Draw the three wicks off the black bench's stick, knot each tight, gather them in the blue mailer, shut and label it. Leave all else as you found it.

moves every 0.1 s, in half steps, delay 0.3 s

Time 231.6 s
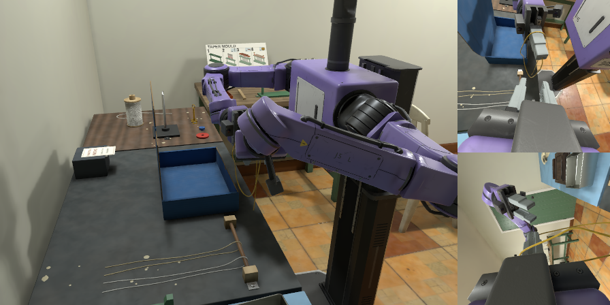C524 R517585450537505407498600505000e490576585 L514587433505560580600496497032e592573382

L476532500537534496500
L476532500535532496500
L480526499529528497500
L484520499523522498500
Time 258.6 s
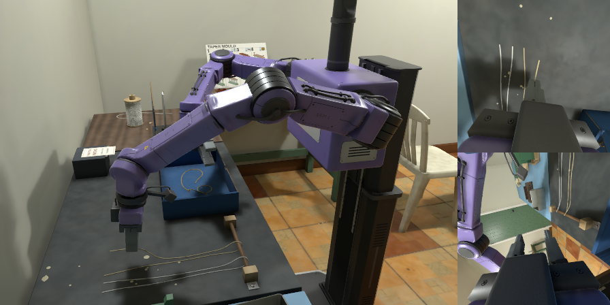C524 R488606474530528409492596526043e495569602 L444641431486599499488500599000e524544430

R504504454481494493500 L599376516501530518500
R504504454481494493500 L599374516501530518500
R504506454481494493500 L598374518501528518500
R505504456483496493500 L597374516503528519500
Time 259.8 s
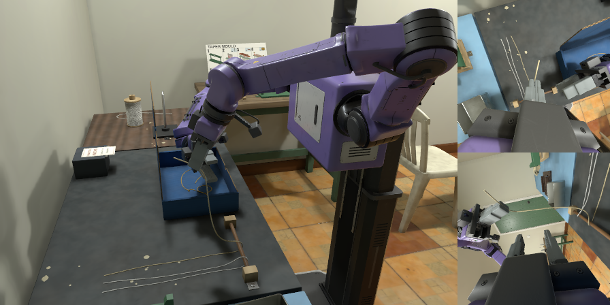C524 R490607457537506407498600506043e492588588 L482591439461591513530499596000e580527400

R507498469 L587370510506526515500e537606449
R507500469 L591370511506526515500e526584466
R508500465 L587370512508526515500e518562479
R512500453 L579372513508528515500e508540487
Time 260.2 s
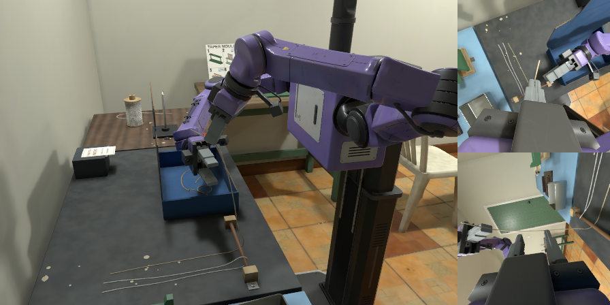C524 R491607453537506407498600505043e492589584 L493574441455587520540499591000e587546388

R519500434 L563374510510530514500e499520494
R525500407 L542378505510532514500e486500500
R534500390 L516384499510534512500e475486504
R544500394 L483388493510532512500e462468510
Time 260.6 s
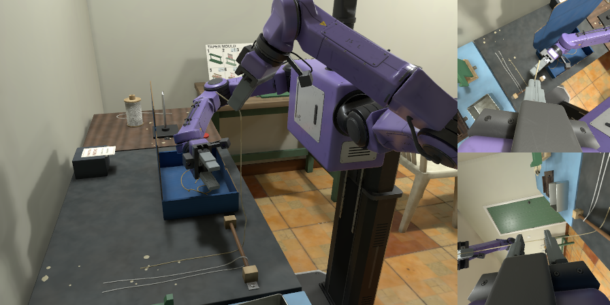C524 R492607447538506407498600505043e491590578 L505554444452582530553500585000e589554385

R555500414 L454394486512528512500e453454517
R564500446 L422398481512524512500e442444523
R570500471 L396402477513520510500e430438531
R575500490 L381406472511516510500
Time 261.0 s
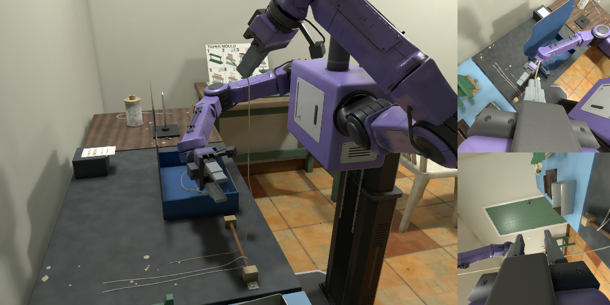C524 R498607431538506408498600505043e492591564 L506538443452577542566500575000e585550386

R576500496 L371408469511514510500
R575500500 L368410466511514510500
R575500500 L370412466511512510500
R573496502 L376420467511512510500
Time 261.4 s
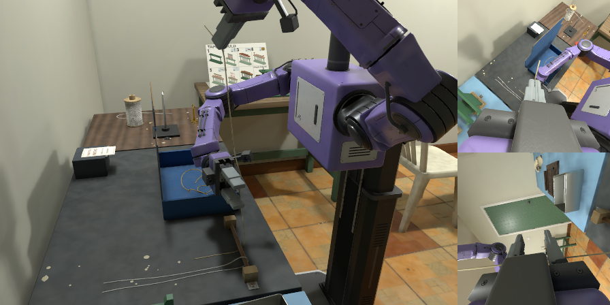C524 R509608428537506407498600505043e493592562 L490523439454572551573499568000e574540391

R566490503 L389438472509512510500
R552476505 L419482476505512507500
R534460506 L452532482500512502500
R515442509 L490586484494512497500
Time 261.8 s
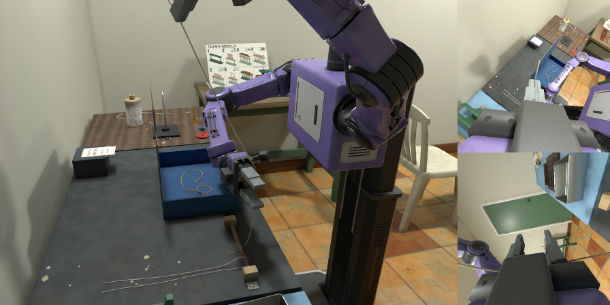C524 R520607428537506407498600505043e493593562 L472510434455568558578499562000e558531403

R501428508 L518622487491514494500
R494422511 L536644490487514494500
R490422511 L546652491487514492500
R490432513 L554652491486516490500e557574434
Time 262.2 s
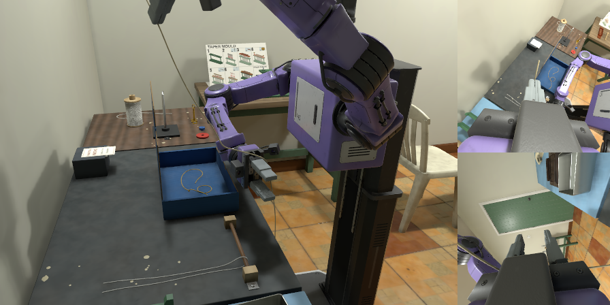C524 R523600429537506407498600505043e492588563 L467518432459568560582500557000e555533403

R492444513 L565648484486516490500e558574441
R494462513 L575642476484516489500e568578446
R496474513 L584638469483516491500
R496484513 L591634464483516491500
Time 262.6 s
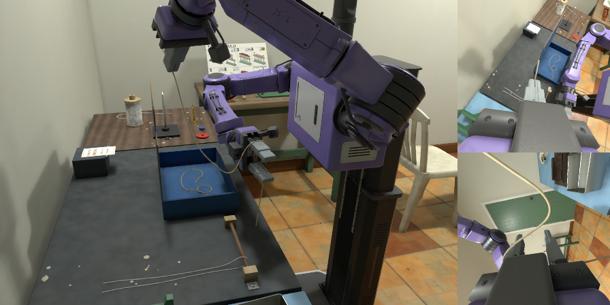C524 R522590431537506407498600505043e490579564 L474541431466574558586500550000e564544392

R498488514 L595630465483518491500
R498490514 L601622466485516491500
R498492512 L608612471485514491500
L621596477489508492500
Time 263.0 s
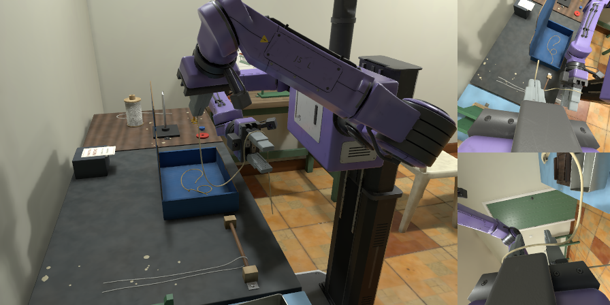C524 R521586432537506407498600505043e490576567 L487561426473580554590501544000e575556385

R499496504 L632580483489506494500
L640570489
L634560496493502495500
L612548506
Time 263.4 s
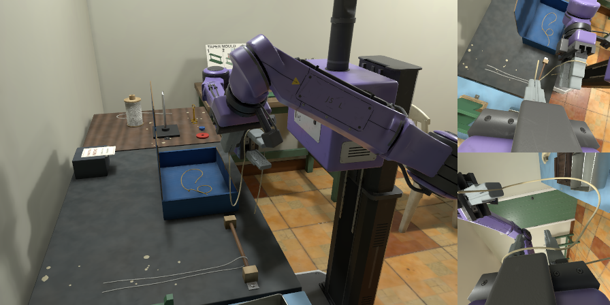C524 R521585434537506407498600505043e490576568 L504577422479584550592501539000e590568382

L582534520495500495500
L543518535
L513506545
L495498542
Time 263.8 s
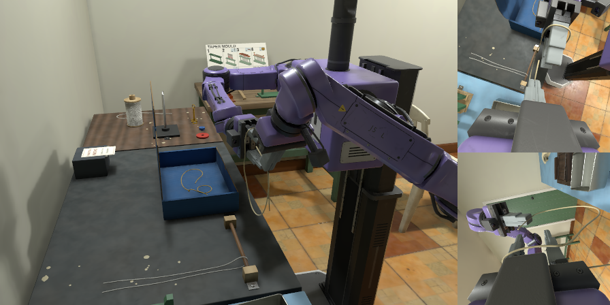C524 R521585434537506407498600505043e490576568 L522585422480586547592501538000e603582385

L490496535
L492496521
hold
L499498504
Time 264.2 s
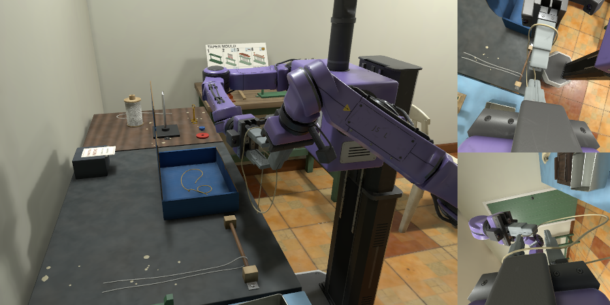C524 R521585434537506407498600505043e490576568 L523586428481587546592500538000e603582384

hold
hold
hold
hold
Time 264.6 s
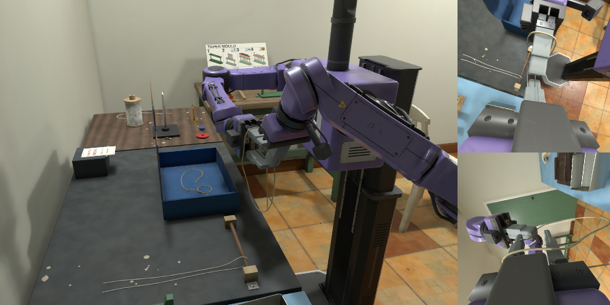C524 R521585434537506407498600505043e490576568 L523586429481587546593500538000e603581384

R500500500500500500460
R500500500500500500460
R500500500500500500460
R500500500500500500487
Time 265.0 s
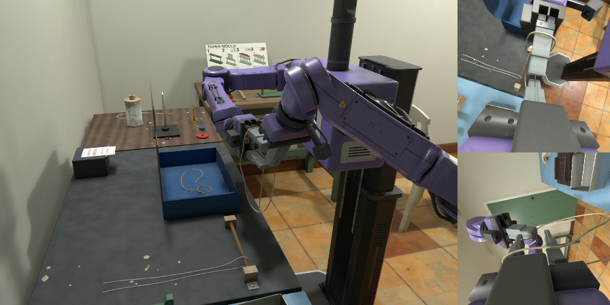C524 R521585434537506407498600505043e490576568 L523586429481587546593500538000e603581384

hold
hold
hold
hold
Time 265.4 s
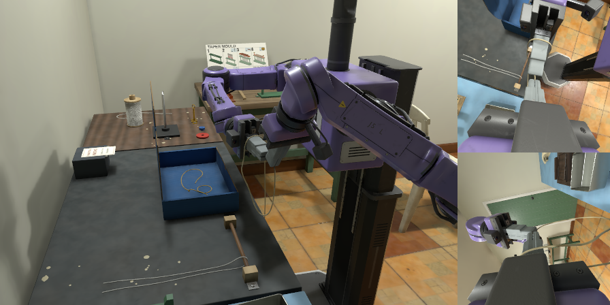C524 R521585434537506407498600505000e490576568 L523586429481587546592500538000e603581384

hold
hold
hold
L500500500500500500532
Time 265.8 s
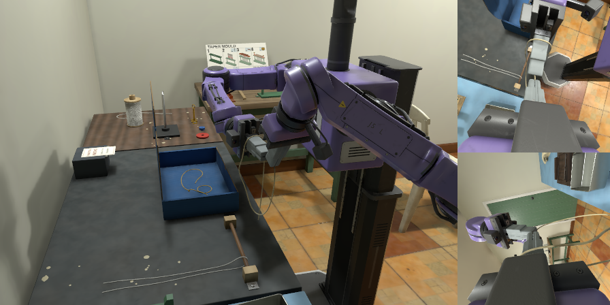C524 R521585434537506407498600505000e490576568 L523586429481587546592500538000e603581384

hold
hold
hold
hold
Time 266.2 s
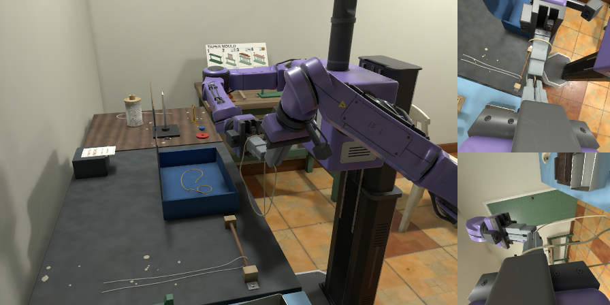C524 R521585434537506407498600505000e490576568 L523586429481587546592500538032e603581384

L501496492500502500500
L505492483502504502500
L504486466508508503500
L504482454513514504500
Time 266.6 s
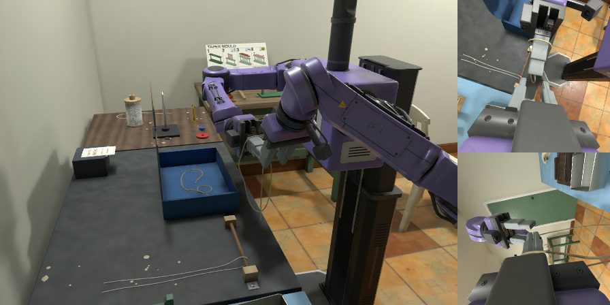C524 R521585434537506407498600505000e490576568 L523586429481587546593500538032e603581384

L495484446523522506500
L488488447529530507500
L481496456533534508500
L477504468536536506500
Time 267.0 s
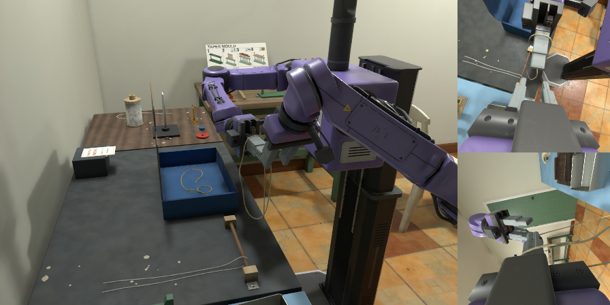C524 R521585434537506407498600505000e490576568 L524583423483583552595500532032e603582385

L477514480536536502500
L475524490536536500500
L476530498537536498500
L474532500539536496500
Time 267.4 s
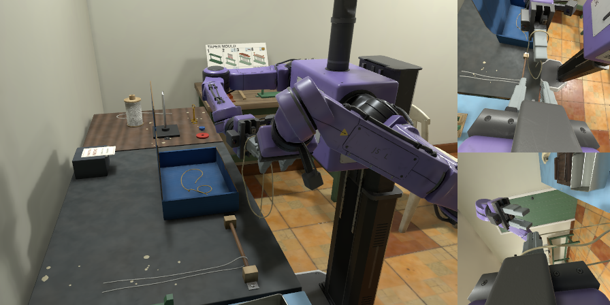C524 R521585434537506407498600505000e490576568 L521583417491572569599498514032e601580384

L475534502539536496500
L474534500539536496500
L476534500537536496500
L476532500537534496500
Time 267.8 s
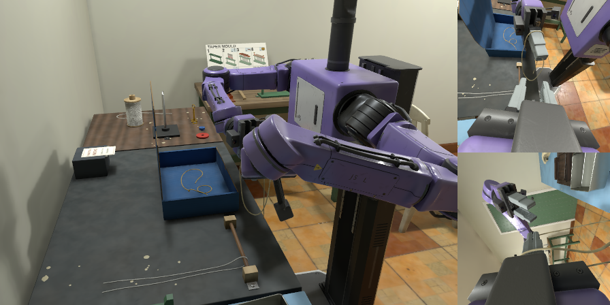C524 R521585434537506407498600505000e490576568 L517588417507557582600496494032e594575382

L476532500535534496500
L476530498535532496500
L480526499529528497500
L484520499523520498500
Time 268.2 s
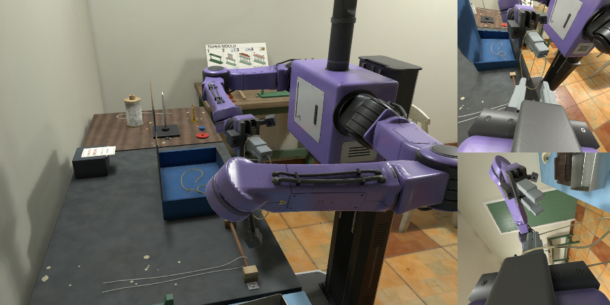C524 R521585434537506407498600505000e490576568 L513593417524540588597497475032e583569382

L490514500514512500500
hold
hold
L500500500
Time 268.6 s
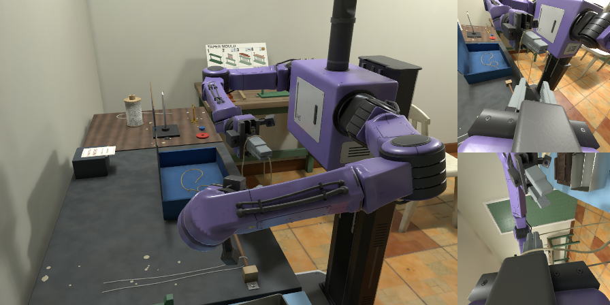C524 R521585434537506407498600505000e490576568 L510596417536527589593499463032e571566384

hold
hold
hold
hold
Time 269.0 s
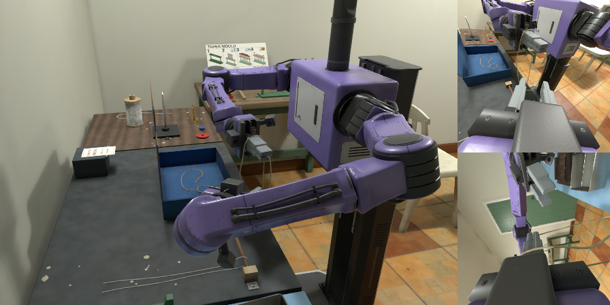C524 R521585434537506407498600505000e490576568 L510597417537526589592500462032e570566384

hold
hold
hold
hold
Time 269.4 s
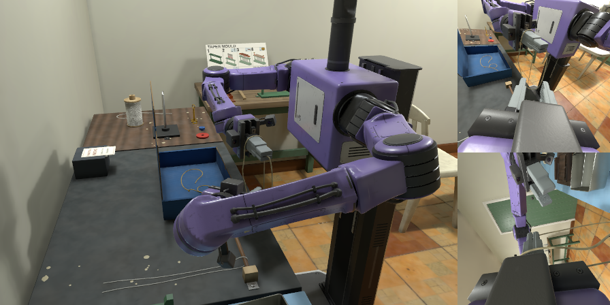C524 R521585434537506407498600505000e490576568 L510597417537526589592500462032e570566384

hold
hold
hold
hold
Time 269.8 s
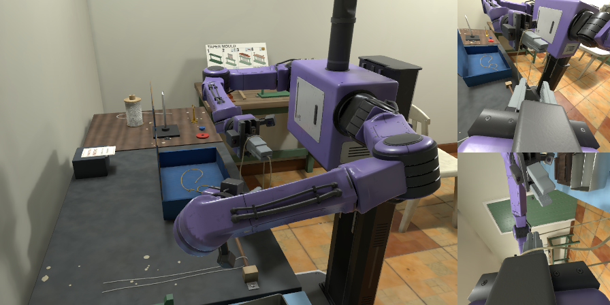C524 R521585434537506407498600505000e490576568 L510597417537526589592500462032e571566384

L503504519500502500495
L506508539
L511518571
L515524592
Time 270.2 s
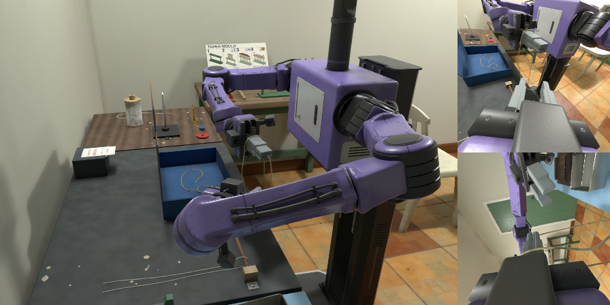C524 R521585434537506407498600505000e490576568 L510597417537526589592500462030e571566384

L522526603
L528528602
L531526594500498500500
L534526587
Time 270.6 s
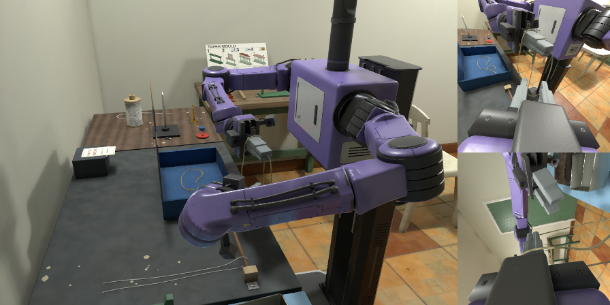C524 R521585434537506407498600505000e490576568 L512600428538526589592500461027e573567383

L532522576
L531520568
L528518563
L529516559
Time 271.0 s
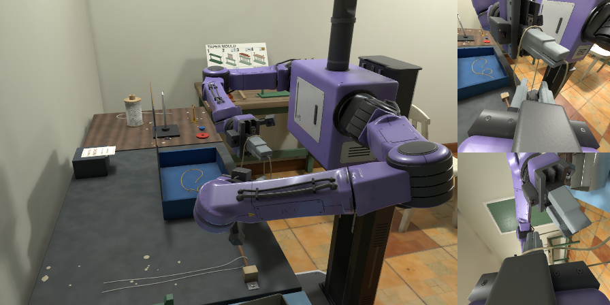C524 R521585434537506407498600505000e490576568 L517604442538526589592500461027e577569382

L524514553
L519512542
L512508528
hold
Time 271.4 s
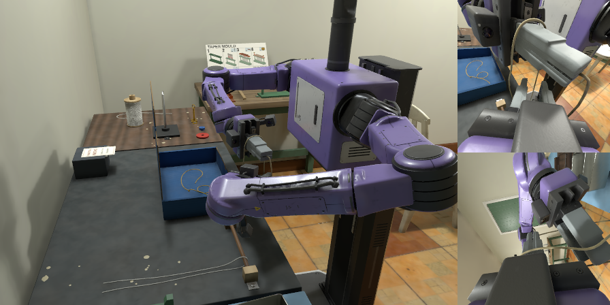C524 R521585434537506407498600505000e490576568 L521606451537526589592500461027e579571382

L503502507
hold
hold
hold
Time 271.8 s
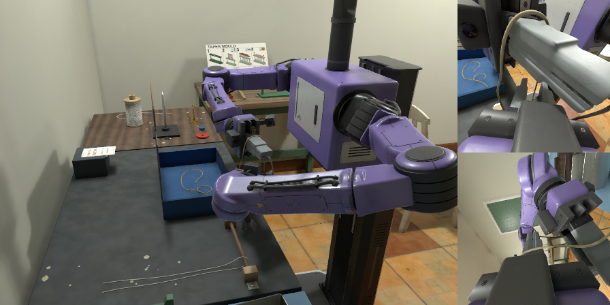C524 R521585434537506407498600505000e490576568 L522607455537526589592500461027e579571382

hold
hold
L500500500500500500473
hold
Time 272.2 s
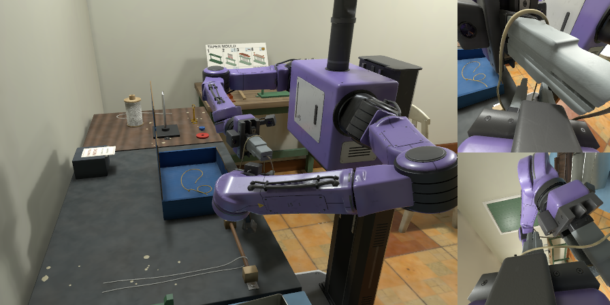C524 R521585434537506407498600505000e490576568 L523607455537526589592500461027e579571382

hold
hold
hold
hold
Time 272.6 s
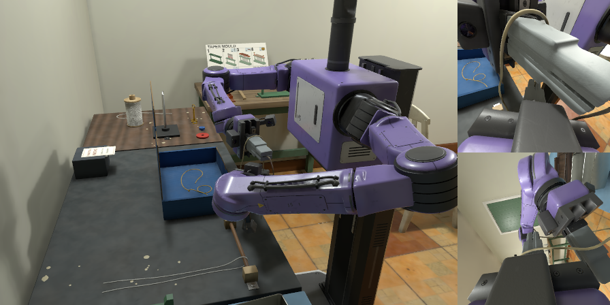C524 R521585434537506407498600505000e490576568 L523607455537526589592500461000e579571382

hold
hold
hold
L494496487
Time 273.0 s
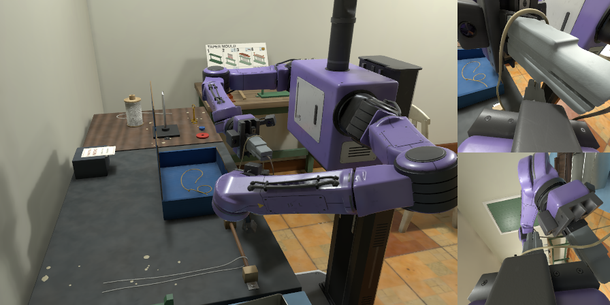C524 R521585434537506407498600505000e490576568 L523607455537526589592500461000e579571382

L487490469
L472482439
R500500502 L460474412e484496501
R499498504502500500500 L451468391
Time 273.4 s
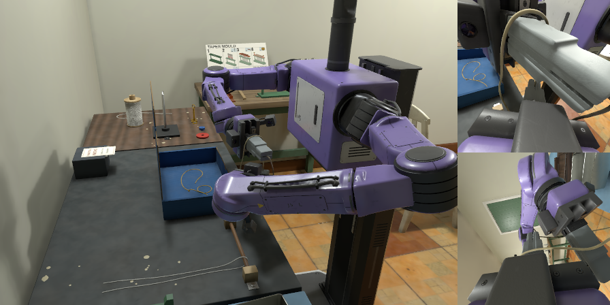C524 R521585434537506407498600505000e490576568 L522607453537526589592500461000e579571382

R498498510504500503500 L450464382498496500500
R494494523512502504500 L456468385496490501500
R489490541521504508500 L467470395491482503500
R484484562533506511500 L480476410488472502500
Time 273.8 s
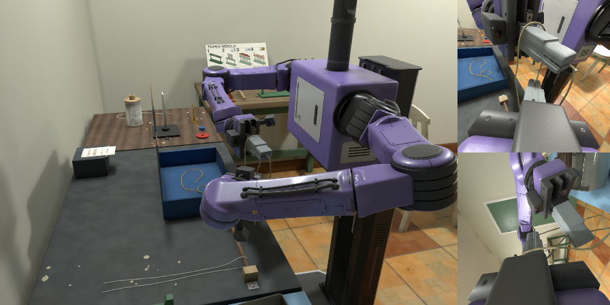C524 R521585434537506407498600506000e490575568 L516603439537526589592500462000e577570382

R477480577542508515500 L491480421483464503500
R475478589546508516500 L497484431481458503500
R470478594548510518500 L501486433481456505500
R467482602544510515500 L500488439483458503500
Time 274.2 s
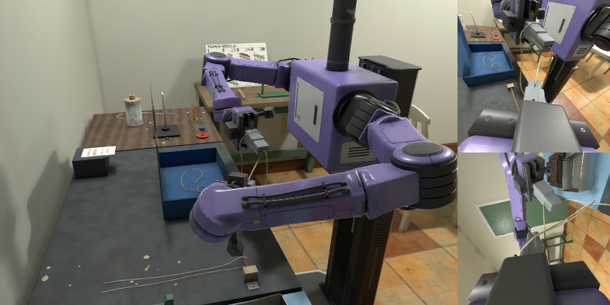C524 R519583442535520408493598519000e492558574 L511599424526531591596499473000e580570382

R460488609540510515500 L499488447485462504500
R454500620531508509500 L498488461488470502500
R448512629523508506500 L496490473490476500500
R445522637515506505500 L497490483492482499500
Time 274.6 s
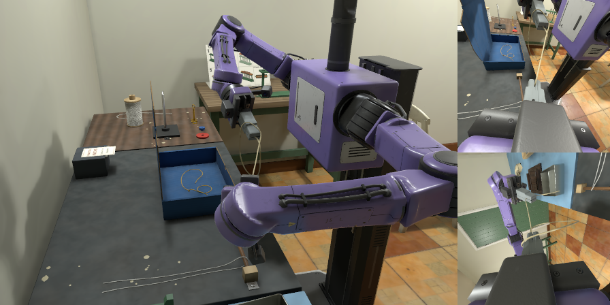C524 R514581456527543414487590541000e504532583 L511597415505540592600500495000e590574382

R442526640510506504500 L494490489492484499500
R442530642508506501500 L495490491492486499500
R442530642508506501500 L495492491494486501500
R442532642 L496492489494486501500
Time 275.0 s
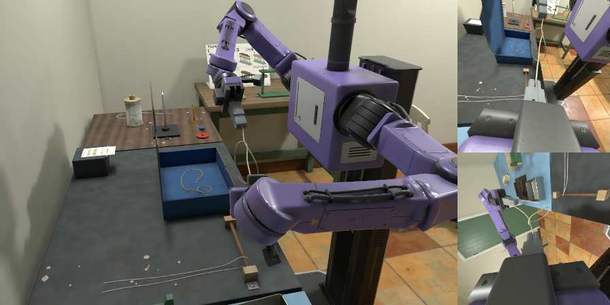C524 R506583475522552418486585550000e512527598 L511595411495544590600500506000e595577382

R442532642508504501500 L496490489494486501500
R443532639508504501500 L496490489494486499500
R446530631508504501500 L497492491494486499500
R456526608506504501500 L497494493496488499500
